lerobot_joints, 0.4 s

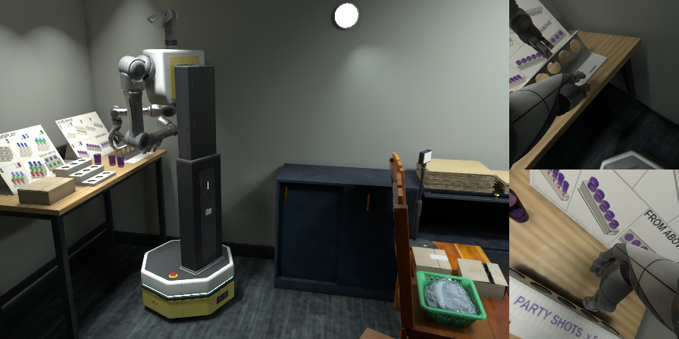R joints 44 9 -46 63 36 -83 20, 635 -51 64, -48 -23 -85, 76 37 -53, 53, tips 13 16 134, 26 85 135, 7 85 135, -11 44 71. L joints 10 -3 -73 90 -20 -87 82, 368 -143 28, -13 -8 -99, -99 -8 14, 39, tips 30 -105 101, 29 -155 105, 4 -166 110, -19 -156 105. Torso joints 880. Base. Camera -1585 1520 665, 56 -78 -28, -81 -59 1
{"right_j1.pos": 44.5, "right_j2.pos": 8.7, "right_j3.pos": -45.6, "right_j4.pos": 63.0, "right_j5.pos": 35.9, "right_j6.pos": -83.4, "right_j7.pos": 20.1, "right_grip.pos": 51, "right_thumb_x.pos": 12.9, "right_thumb_y.pos": 15.9, "right_thumb_z.pos": 133.9, "right_index_x.pos": 25.9, "right_index_y.pos": 85.4, "right_index_z.pos": 134.9, "right_middle_x.pos": 7.1, "right_middle_y.pos": 85.4, "right_middle_z.pos": 135.0, "right_ring_x.pos": -10.7, "right_ring_y.pos": 43.8, "right_ring_z.pos": 71.1, "left_j1.pos": 10.5, "left_j2.pos": -2.9, "left_j3.pos": -73.0, "left_j4.pos": 89.8, "left_j5.pos": -19.6, "left_j6.pos": -87.2, "left_j7.pos": 82.3, "left_grip.pos": 38, "left_thumb_x.pos": 30.5, "left_thumb_y.pos": -104.8, "left_thumb_z.pos": 100.8, "left_index_x.pos": 28.7, "left_index_y.pos": -154.9, "left_index_z.pos": 104.5, "left_middle_x.pos": 4.5, "left_middle_y.pos": -165.9, "left_middle_z.pos": 110.1, "left_ring_x.pos": -18.7, "left_ring_y.pos": -156.4, "left_ring_z.pos": 105.2, "t1.pos": 880.0, "forward.pos": 0.0, "left.pos": 0.0, "turn_left.pos": 0.0}

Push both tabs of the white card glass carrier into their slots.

{"right_j1.pos": 43.6, "right_j2.pos": 9.3, "right_j3.pos": -45.4, "right_j4.pos": 64.8, "right_j5.pos": 35.5, "right_j6.pos": -84.0, "right_j7.pos": 20.8, "right_grip.pos": 51, "right_thumb_x.pos": 12.8, "right_thumb_y.pos": 16.3, "right_thumb_z.pos": 134.0, "right_index_x.pos": 25.9, "right_index_y.pos": 85.6, "right_index_z.pos": 134.9, "right_middle_x.pos": 7.1, "right_middle_y.pos": 85.4, "right_middle_z.pos": 135.0, "right_ring_x.pos": -10.7, "right_ring_y.pos": 43.8, "right_ring_z.pos": 71.1, "left_j1.pos": 11.4, "left_j2.pos": -2.0, "left_j3.pos": -74.2, "left_j4.pos": 88.6, "left_j5.pos": -18.4, "left_j6.pos": -85.7, "left_j7.pos": 83.8, "left_grip.pos": 38, "left_thumb_x.pos": 30.1, "left_thumb_y.pos": -104.2, "left_thumb_z.pos": 101.5, "left_index_x.pos": 28.7, "left_index_y.pos": -155.1, "left_index_z.pos": 104.4, "left_middle_x.pos": 4.4, "left_middle_y.pos": -165.1, "left_middle_z.pos": 110.4, "left_ring_x.pos": -18.9, "left_ring_y.pos": -156.8, "left_ring_z.pos": 104.3, "t1.pos": 879.9, "forward.pos": 0.0, "left.pos": 0.0, "turn_left.pos": 0.0}
